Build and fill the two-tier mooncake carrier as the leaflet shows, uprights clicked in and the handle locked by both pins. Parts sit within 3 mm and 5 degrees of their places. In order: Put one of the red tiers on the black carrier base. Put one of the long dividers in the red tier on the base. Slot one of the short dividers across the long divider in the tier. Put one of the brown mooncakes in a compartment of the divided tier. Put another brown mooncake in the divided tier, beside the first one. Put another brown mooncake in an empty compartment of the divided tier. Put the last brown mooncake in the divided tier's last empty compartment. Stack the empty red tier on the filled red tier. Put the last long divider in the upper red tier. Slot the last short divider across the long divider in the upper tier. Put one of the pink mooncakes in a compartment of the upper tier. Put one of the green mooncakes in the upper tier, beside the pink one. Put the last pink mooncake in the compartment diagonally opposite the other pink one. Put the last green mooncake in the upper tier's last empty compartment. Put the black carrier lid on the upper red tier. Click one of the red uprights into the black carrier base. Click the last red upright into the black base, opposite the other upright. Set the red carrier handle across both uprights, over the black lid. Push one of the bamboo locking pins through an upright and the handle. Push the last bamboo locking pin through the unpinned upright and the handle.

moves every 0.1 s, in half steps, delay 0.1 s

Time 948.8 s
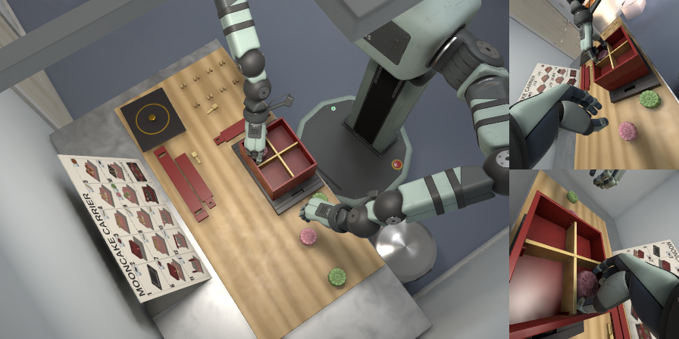C571 R502811373500600500490500401036t512506604i513573605m505536562r491534555e481722452 L537793323500600499587500450017t513476605i518445606m504447605r489446602e620717325

Lt500530499i496471498m501516466r502522469
Lt500527497i496476496m502509466r502515460
Lm501501481r501503470
Lm500500493r500499486
Lm500499496r500500495
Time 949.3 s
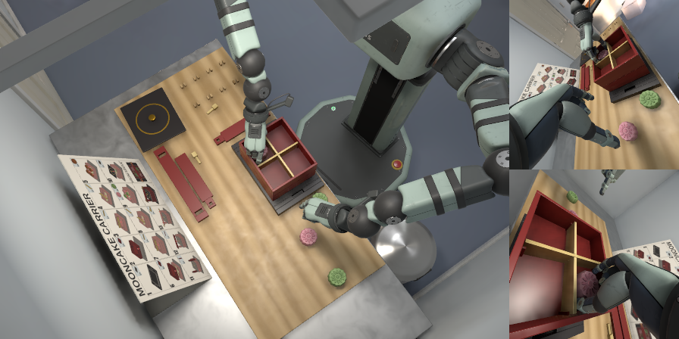C571 R502811373500600500490500401036t512506604i513573605m505536562r491534555e481722452 L537793323500600499587500450058t512509604i513412604m505464566r492467559e620717325

Lr500500497
R502488502 L502504509500494500500t500493501i500504501
R502468502 L504516517500484500500t500489501i500507501
R498444508500498500500e503470521 L508530526500476500500t500488501i500509501
R494424519500494500500e501464541 L511538531500472502500t500495500i500507500
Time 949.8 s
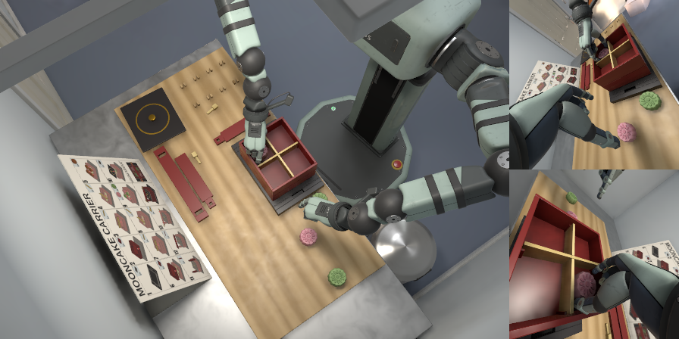C571 R501806373500600500490500400036t512506604i513573605m505536562r491534555e481718454 L537795325500600499590500457049t513502605i513417605m505463562r492466555e622719324

R483422539500490500500 L511540533500468502500t500496500i500506500
R467436564500488500500 L511542535500466500500t500499500i500502500
R456458587500488498500 L510544537500466500500t500492500i500507501m500500499r500500499
R450478593500488498500 L508542537500468500500t500499500i500502500m500501500r500500501
R450496595500488500500 L509544535500468500500t500497500i500506500r500499500
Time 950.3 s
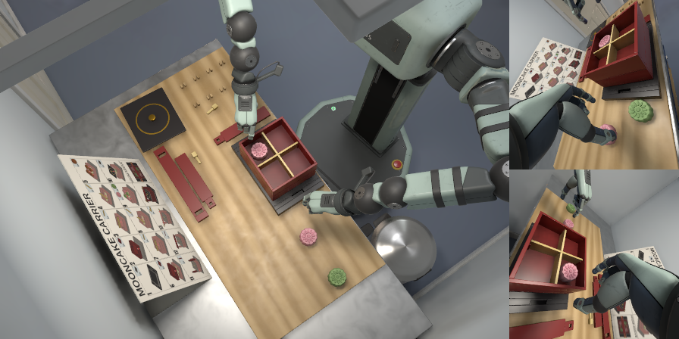C571 R493790389500600500500500400036t512506604i513573605m505536562r491534555e481714480 L540807333500600500599500487037t513494605i513426606m505463562r492466555e624725323

R452508594500490500500e506540600 L509544533500466500500t500502500i500499500m500500501r500500501
R460516579502490500500e506544581 L510542529500468500500
R470522561502492500500e507534551 L510538527498470500500
R481518539 L508528518500478500500
R495508515500498500500 L505514507
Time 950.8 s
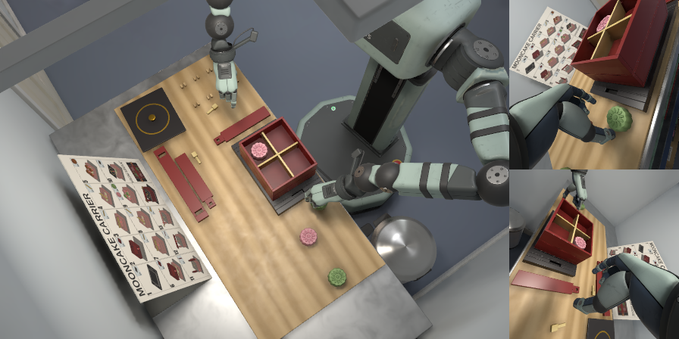C571 R482794409500600500508500400036t512506604i513573605m505536562r491534555e483723500 L542819341500600499599500516038t513495605i513426606m505463563r492466556e619730322

R502500502 L502502500500498502500
hold
hold
hold
hold
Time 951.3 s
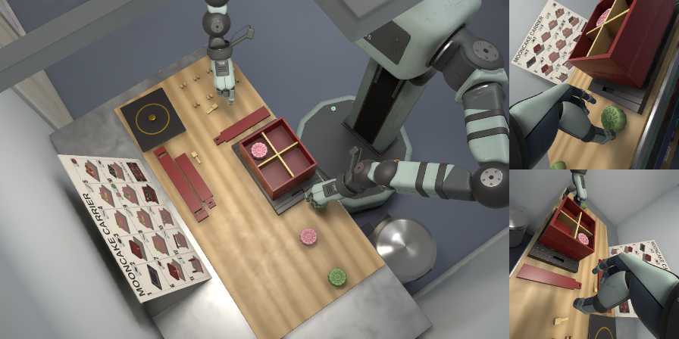C571 R482794410500600500509500400036t512506604i513573605m505536562r491534555e483723500 L542820342500600499598501518038t513495605i513426606m505463563r492466556e619730322

L502500498
hold
hold
hold
L502514500500494498500
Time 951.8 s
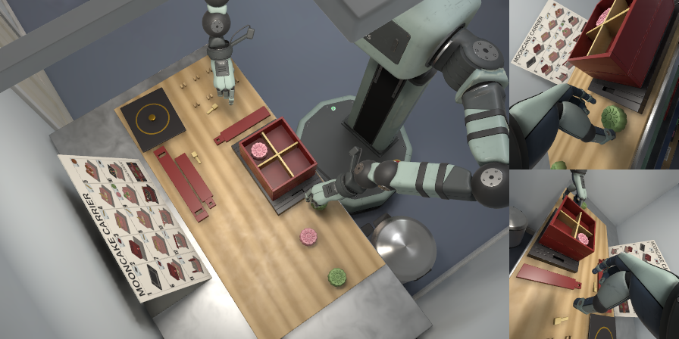C571 R482794410500600500509500400036t512506604i513573605m505536562r491534555e483723500 L542820341500600499598501518038t513495605i513426606m505463563r492466556e619731322

L502528500500488498500
L502530500
L502526502
L502520500
L504514501
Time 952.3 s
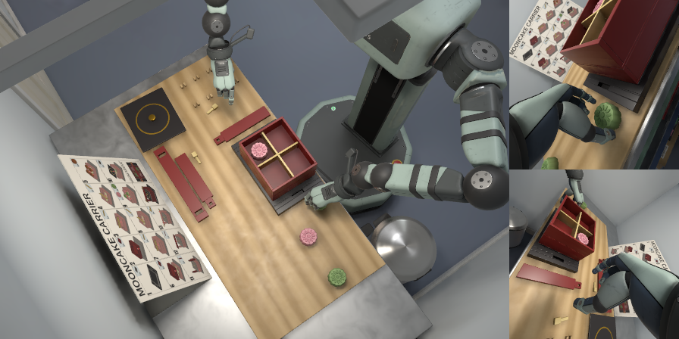C571 R482794410500600500509500400036t512506604i513573605m505536562r491534555e483723500 L542826341501600500597499523038t513495605i513426606m505463563r492466556e616735322

hold
L502502502
hold
hold
Lt500499500
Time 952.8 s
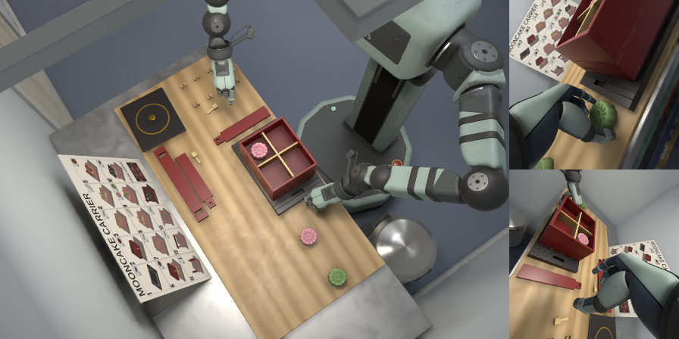C571 R482794410500600500509500400036t512506604i513573605m505536562r491534555e483723500 L542828341501600500597500523038t513495605i513426606m505463563r492466556e615735322

L502498500t500496500i500504500
Lt500492500i500507500
Lt500500499i499500500
Lt500495500i500504500m500500498r500500498
Lt500495500i500505500m500500497
Lr500500497
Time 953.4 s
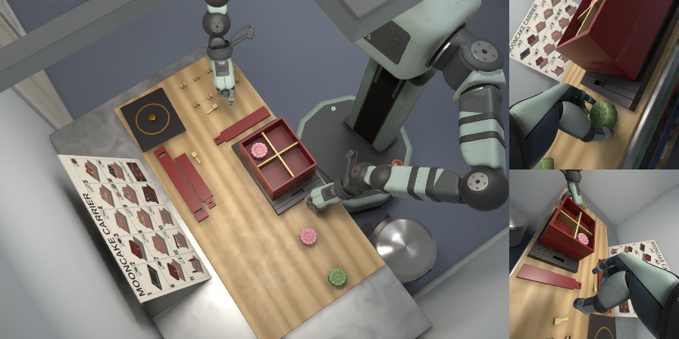C571 R482794410500600500509500400036t512506604i513573605m505536562r491534555e483723500 L542828341501600500597500523029t512489605i513432606m505463560r492466554e615735322

Lt500494499i500506499m500500497
Lr500500498
Lt500494499i500506499m500500497r500500498
Lr500500498
Lm500500498r500499498
Li501505500
L502496500
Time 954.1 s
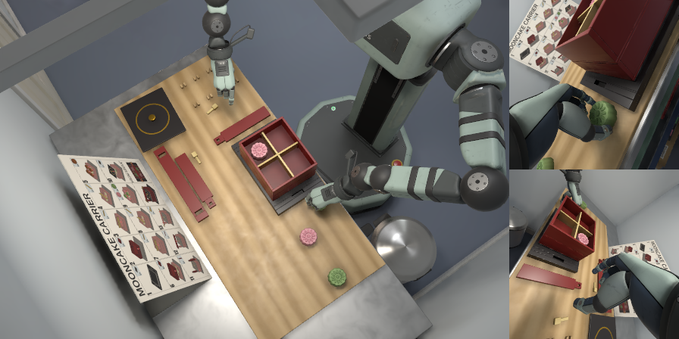C571 R482794410500600500509500400036t512506604i513573605m505536562r491534555e483723500 L542828341501600500597500523027t512488604i512434605m505463556r492466550e615735322

L502488500t501494500i501506500r500499499
L502478500
L500458502500506500500e514478501
L495440503500512500500e520468502
L490424506500516500500
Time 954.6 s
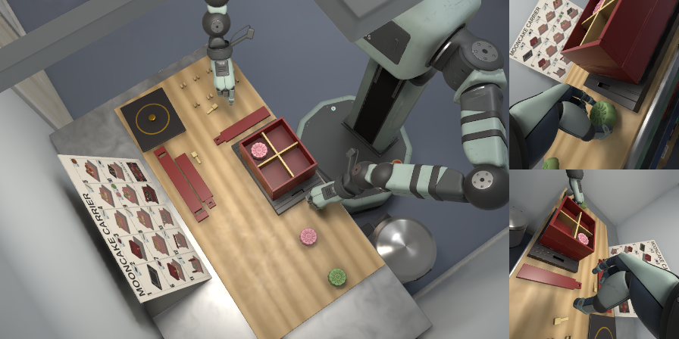C571 R482794410500600500509500400036t512506604i513573605m505536562r491534555e483723500 L542821341500600500598500520026t513487604i513434606m505463556r492465549e618731322

L481414510500520500500
L470414516500522500500
L459418519500522500500
L450424524500522500500
L442432528500522500500
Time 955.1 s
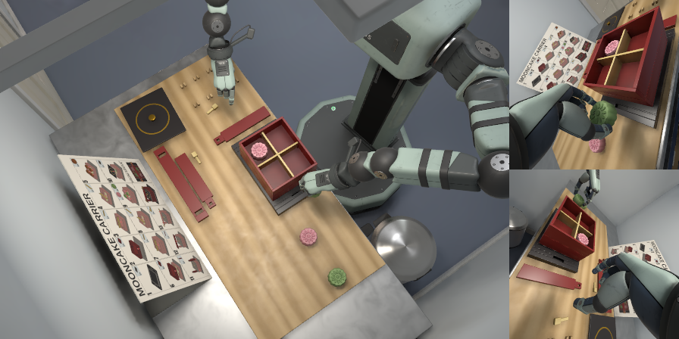C571 R482794410500600500509500400036t512506604i513573605m505536562r491534555e483723500 L534799345500600499600500501025t513487604i513435606m505463556r492465549e615717326

L433444534500522500500
L429460535500522500500e432486520
L429490535500520500500t499493499i500506499
L438518531500518502500
L463536520500516502500
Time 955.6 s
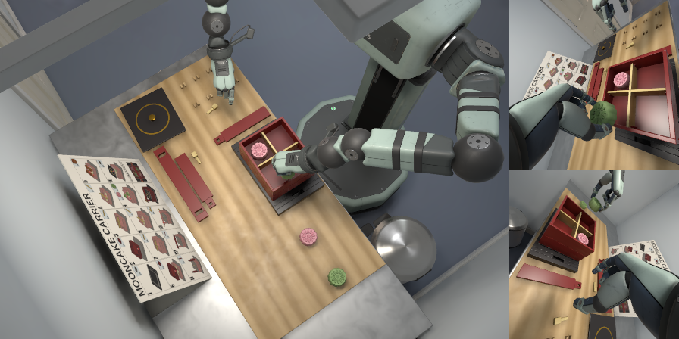C571 R481794410500600500509500400036t512506604i513573605m505536562r491534555e483723500 L515790354501600499598499481025t512486604i513435605m505463556r492465549e598714331

L488540508500510502500
L502524500t501495500
L504506499i501505500r500500501
Lt501496500i500504500m500500501r500501501
Lt501497500i500503500
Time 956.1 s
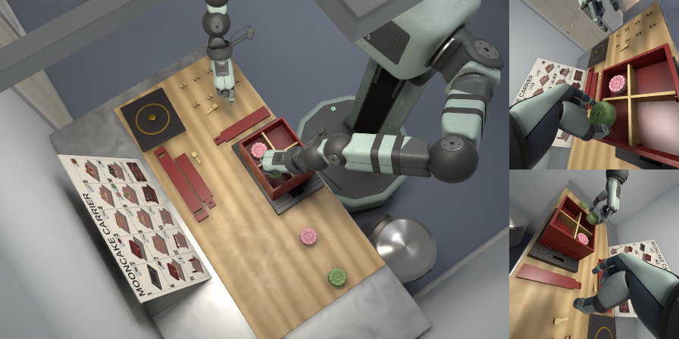C571 R482794410500600500509500400036t512506604i513573605m505536562r491534555e483723500 L512797355500600498597499475024t512486605i513435605m505463556r492465550e594717331

L502502500t501498500i500502500m500500502r500501502
L504512501m500500502
L504524501502502498500m500500502r500500502
L504534499t500498500m500500502
L504538499500500500500i500502500r500500502
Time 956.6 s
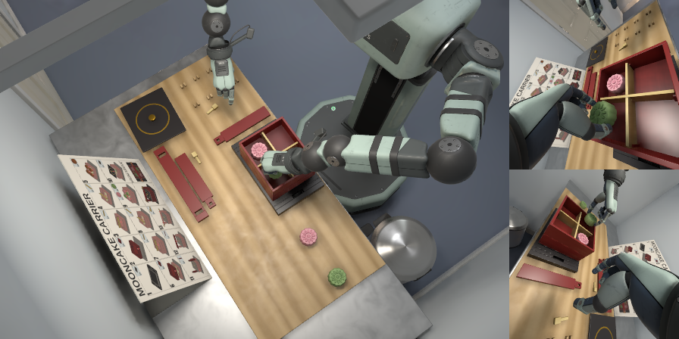C571 R482794410500600500509500400036t512506604i513573605m505536562r491534555e483723500 L511801355501600499597499474025t513487605i512434606m505463559r492466552e593720330

L504534501
L502528500m500500501
L502522500
L504514501
L504506501
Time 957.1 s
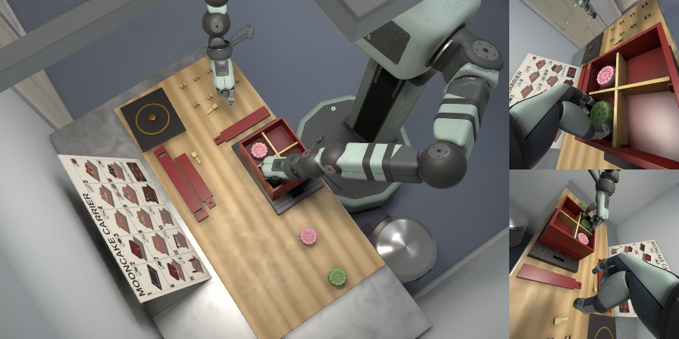C571 R481794410500600500509500400036t512506604i513573605m505536562r491534555e483723500 L511809355501600499597499475026t513487605i512434606m505463560r492466554e591724330

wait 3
Lt500498500
Lt500499500i500501500
Lt500501500i500499500
hold
Lt500501500i500499500
Lt500501500i500499500
Lt500504500i500497500
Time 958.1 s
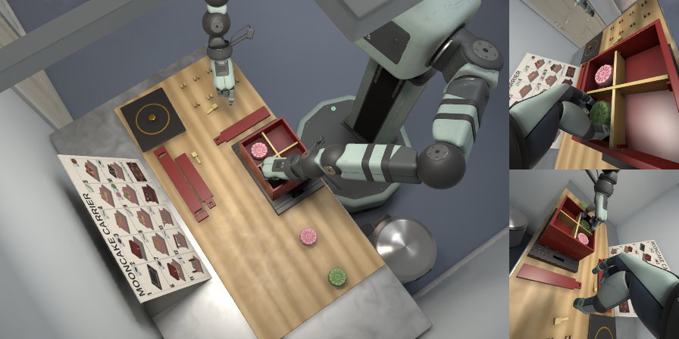C571 R482794410500600500509500400036t512506604i513573605m505536562r491534555e483723500 L511809355501600499597499475028t512488605i512432606m505463560r492466554e591724330

Lt500506500i500494500
Li500495500m500500501r500500501
Li500498500m500500502
Lt500501500
Lr500500501
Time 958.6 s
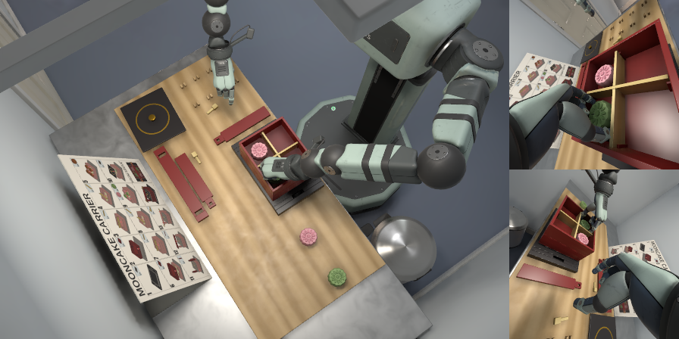C571 R482794410500600500509500400036t512506604i513573605m505536562r491534555e483723500 L511809355501600499597499475036t512494605i512427606m505463562r492466555e591724330

hold
hold
L502478498t501498500i501501500e507498497
L505454497t500501500i500498500e513484499
L511436486t500498500i500501500e525464499
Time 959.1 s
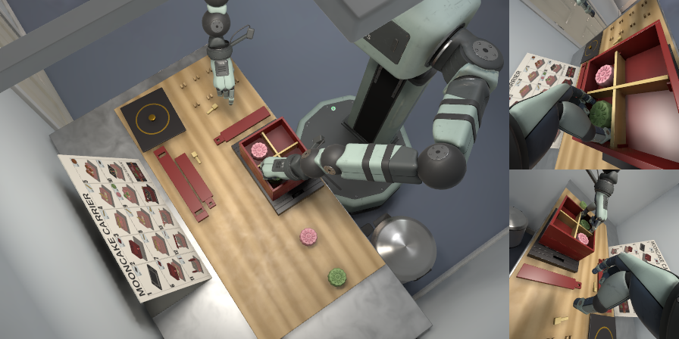C571 R481794410500600500509500400036t512506604i513573605m505536562r491534555e483723500 L511806355501600499597499475036t513494605i512428606m505463562r492466555e593723330

L519432469500502500500t500502500i500499500
L533454444
L547484420500502500500
L553514411
L553534411500502500500
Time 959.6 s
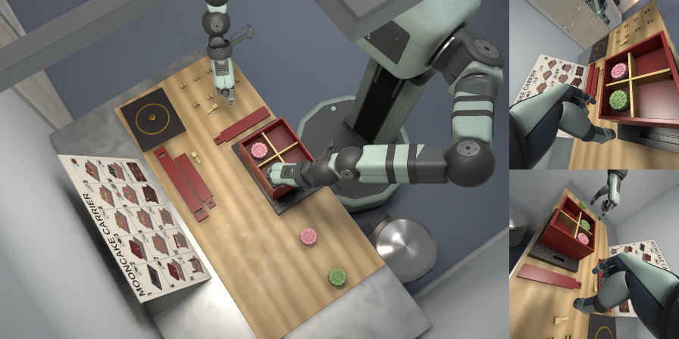C571 R482794410500600500509500400036t512506604i513573605m505536562r491534555e483723500 L519796341500600499596499473038t513495605i512426606m505463562r492466555e606718327

L549548419e537538482
L545556426
L540564433500502500500
L535568442
L528564459
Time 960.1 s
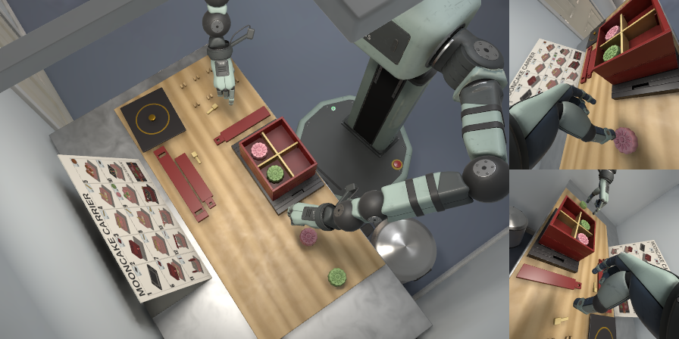C571 R482794410500600500509500400036t512506604i513573605m505536562r491534555e483723500 L531810321500600500596500472038t513495605i512426606m505463562r492466555e613728323

L517550477
L508528490
L502508498498502502500
L502498502
L502496502500500500500
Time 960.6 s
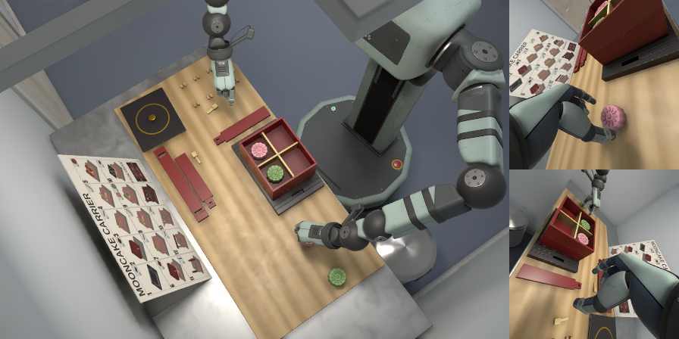C571 R482794410500600500509500400036t512506604i513573605m505536562r491534555e483723500 L534820316500600499596500471038t513495605i512426606m505463562r492466555e613732322

hold
hold
L500512502
L499526504500498500500
L502530502
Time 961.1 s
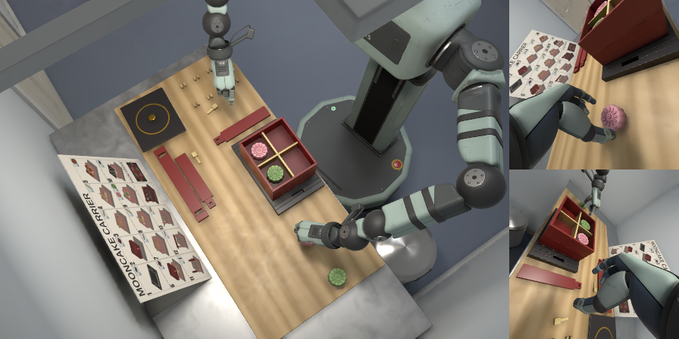C571 R482794410500600500509500400036t512506604i513573605m505536562r491534555e483723500 L533821316500600499596500471038t513495605i512426606m505463562r492466555e611734322

L502526502
L502520502
L502514502
hold
hold
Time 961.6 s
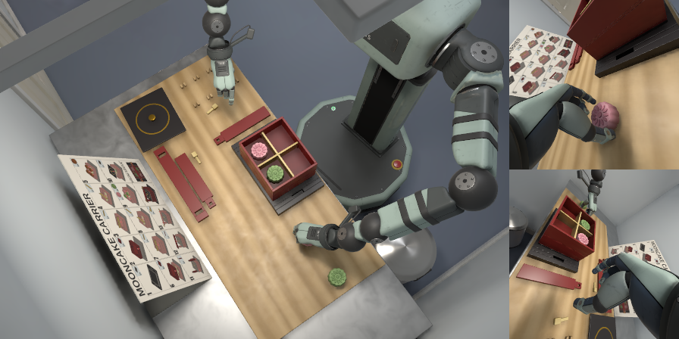C571 R482794410500600500509500400036t512506604i513573605m505536562r491534555e483723500 L533827316500600500596500472038t513495605i512426606m505463562r492466555e610737322

hold
Lt500499500i500501500
Lt500495500i500504500
Lt500492500i500507500
Lt500500499i500499500
Lt500496500i500503500m500500498r500500498
Lt500495499i500505499m500500497
Lt500495500r500500498
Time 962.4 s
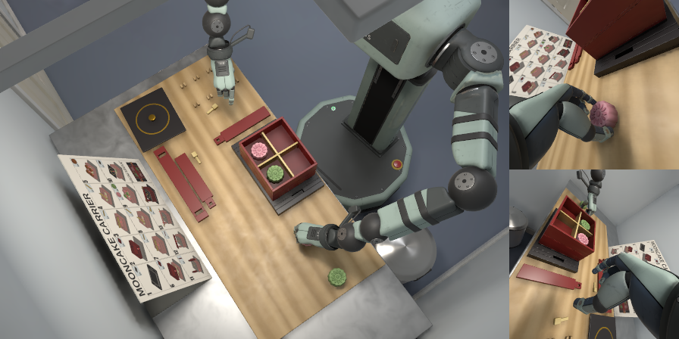C571 R482794410500600500509500400036t512506604i513573605m505536562r491534555e483723500 L533827316500600500596500472031t513490605i512431606m505463561r492466554e610737322

Lt500494499i500506499m500500497r500500498
Lt500494500i501506500r500500498
Lt500493500m500500497r500500498
Lr500500498
L502494500
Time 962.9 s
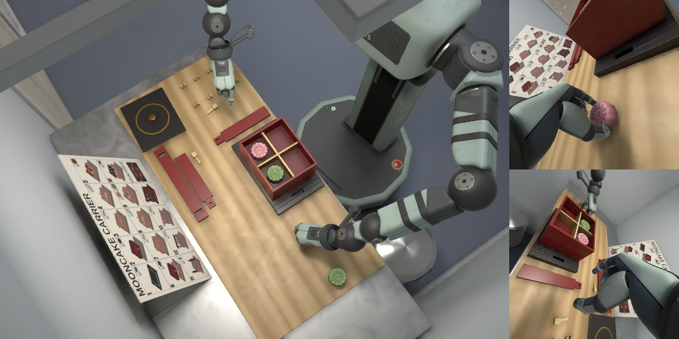C571 R482794410500600500509500400036t512506604i513573605m505536562r491534555e483723500 L533827316500600500596500472027t513488605i513433606m505463556r492466551e610737322

L502484500
L503466505
L502446511e516476500
L499430524t500494499i500507499r500499499e518464502
L494420544e515452505
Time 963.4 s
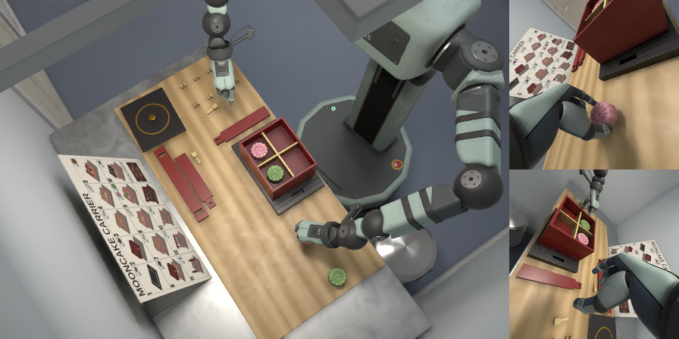C571 R482794410500600500509500400036t512506604i513573605m505536562r491534555e483723500 L533819317500600500596500472026t513487605i513434606m505463556r492466550e614731322

L492420562500502500500e506454508
L490428574e502460509
L488436581
L489444588
L488450592500502500500
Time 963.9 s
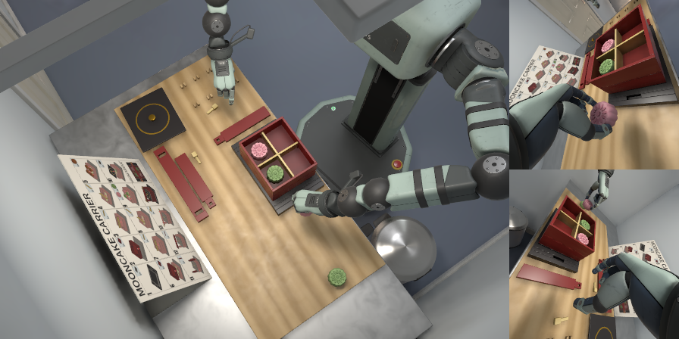C571 R482794410500600500509500400036t512506604i513573605m505536562r491534555e483723500 L530800336500600499596500471025t513487604i512435605m505463556r492465549e615719325

L487456593
L489466596
L488480598
L491502578500502500500e457498511
L496528544
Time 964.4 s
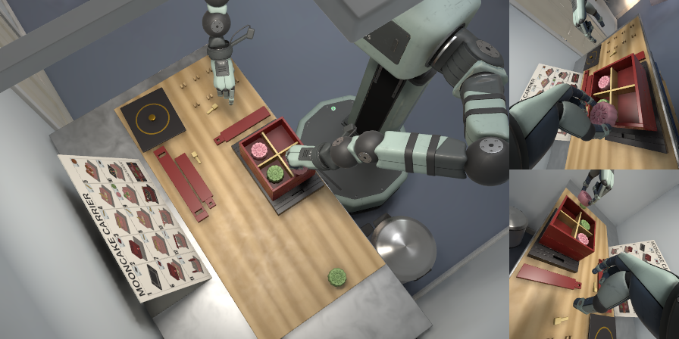C571 R482794410500600500509500400036t512506604i513573605m505536562r491534555e483723500 L527792361500600498595499470024t513486604i512435605m505463556r492465549e606712329

L500534516
L503518503i501505500
Li501504500
Lt500496500r500500501
Lt501497500i500503500m500500501
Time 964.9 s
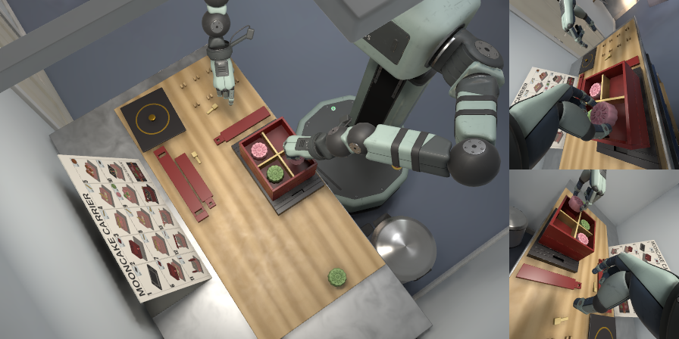C571 R482794410500600500509500400036t512506604i513573605m505536562r491534555e483723500 L526797365500600499595499470024t512486604i513435606m505463556r492465549e603715329

L502506500t501498500i500502500m500500502r500501502
L502518500r500501502
L502530498t500499500i500501500m500500502
L502536498m500500502r500500502
L502536500
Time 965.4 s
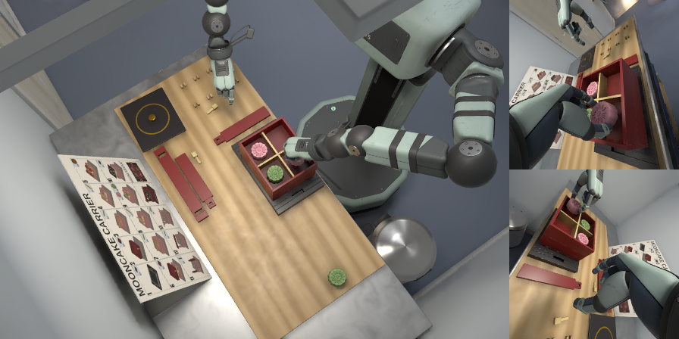C571 R481794410500600500509500400036t512506604i513573605m505536562r491534555e483723500 L526802365501600499595499470025t513487605i513434606m505463558r492466552e601718328

L502532500t500497499i500503499
L502524500t500496499i500504499
L504518501t500495499i500505499m500500499r500500499
L504510501t500494500i501506500m500500498r500500498
Lm500500497
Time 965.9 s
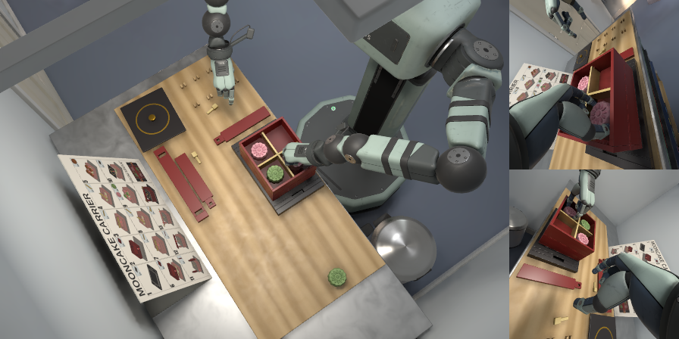C571 R482794410500600500509500400036t512506604i513573605m505536562r491534555e483723500 L526809365500600499595499469025t513486604i513435605m505463559r492466553e599722327

Lr500500498
Li500505499r500499498
L502500500t500496499i500504499
Lt500498500i500502500r500500501
Lt500500501i500500501
Lt500501500i500499500
hold
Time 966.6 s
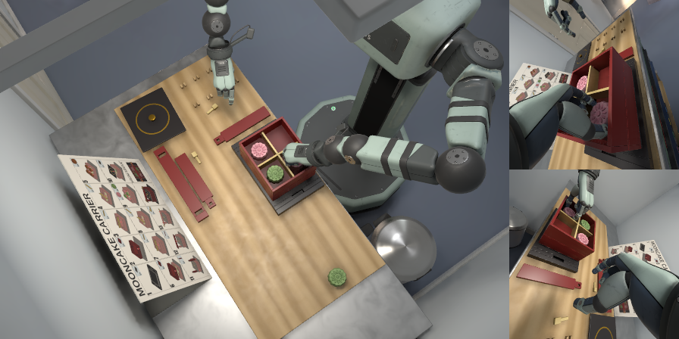C571 R482794410500600500509500400036t512506604i513573605m505536562r491534555e483723500 L526809365500600499595499469027t513488605i513434605m505463557r492465551e599722327

Lt500501500i500499500
Lt500501500i500498500
Lt500505500i500495500m500500501
Lt500506500i500494500m500500503r500501502
Lm500500504r500501503
Lt500502500i500498500m500500504
Lr500500502
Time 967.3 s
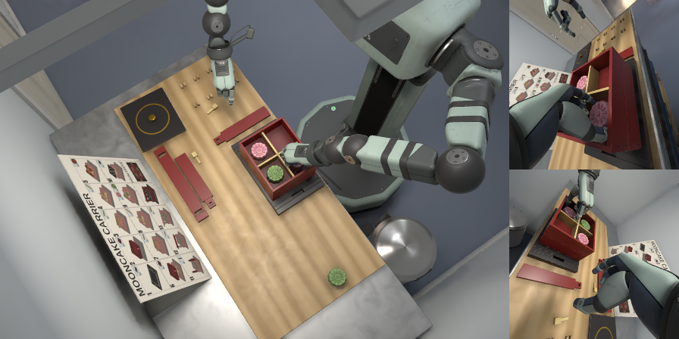C571 R482794410500600500509500400036t512506604i513573605m505536562r491534555e483723500 L526809365500600499595499469036t513494605i513427606m505464561r492466554e599723327

Lm500500502
Lr500500501
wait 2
L502478500t500502500i500499500
L502454498
L507432487
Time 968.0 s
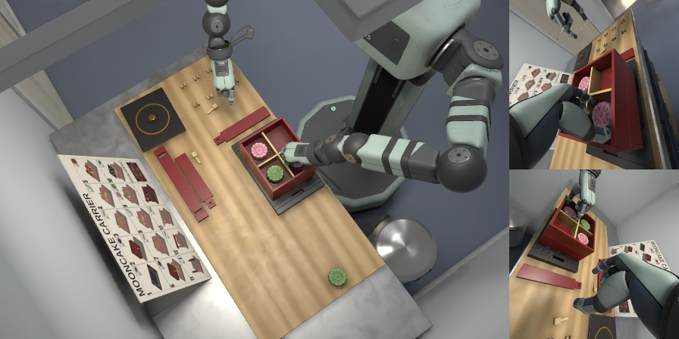C571 R481794410500600500509500400036t512506604i513573605m505536562r491534555e483723500 L526805364500600499595499470037t513495605i513427606m505464562r492466555e601719328

L512424472500498500500i500499500e543466499
L521438443e559480493
L530462419
L534484403
L534504401
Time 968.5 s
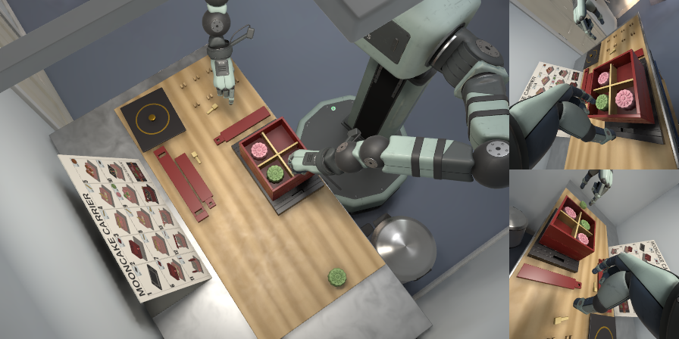C571 R482794410500600500509500400036t512506604i513573605m505536562r491534555e483723500 L532792348500600499596499470039t513496605i513426606m505464562r492466555e616714326

L534518403500498500500
L534524405
L535530407
L534536411
L534540411
